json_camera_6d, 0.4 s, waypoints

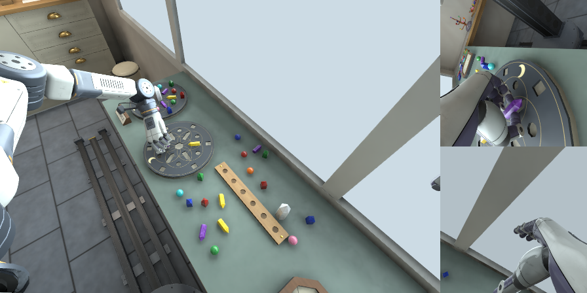R 339 19 281, 1 61 79, 81 -47 35, 96, tips 15 -12 123, 21 106 124, 4 106 125, -13 107 122, -28 104 102. L -213 2 772, 35 57 75, -11 -77 63, 6, tips 17 -31 106, 18 -60 108, 6 -44 68, -10 -41 60, -22 -40 55. Camera 632, -1 -61 -79
{"right": {"position": [0.339, 0.019, 0.281], "rotation": [-0.589, -0.640, 0.494, 0.808, -0.470, 0.354], "gripper": 0.096, "thumb": [0.015, -0.012, 0.123], "index": [0.021, 0.106, 0.124], "middle": [0.004, 0.106, 0.125], "ring": [-0.013, 0.107, 0.122], "little": [-0.028, 0.104, 0.102]}, "left": {"position": [-0.213, 0.002, 0.772], "rotation": [-0.932, 0.299, 0.205, -0.106, -0.766, 0.634], "gripper": 0.006, "thumb": [0.017, -0.031, 0.106], "index": [0.018, -0.060, 0.108], "middle": [0.006, -0.044, 0.068], "ring": [-0.010, -0.041, 0.060], "little": [-0.022, -0.040, 0.055]}}

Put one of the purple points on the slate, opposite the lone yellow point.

{"right": {"position": [0.340, 0.020, 0.281], "rotation": [-0.589, -0.640, 0.494, 0.808, -0.470, 0.355], "gripper": 0.096, "thumb": [0.015, -0.012, 0.123], "index": [0.021, 0.106, 0.124], "middle": [0.004, 0.106, 0.125], "ring": [-0.013, 0.107, 0.122], "little": [-0.028, 0.104, 0.102]}, "left": {"position": [-0.213, 0.004, 0.774], "rotation": [-0.932, 0.299, 0.204, -0.107, -0.766, 0.634], "gripper": 0.003, "thumb": [0.017, -0.031, 0.105], "index": [0.018, -0.057, 0.107], "middle": [0.006, -0.044, 0.068], "ring": [-0.010, -0.041, 0.061], "little": [-0.021, -0.040, 0.055]}}
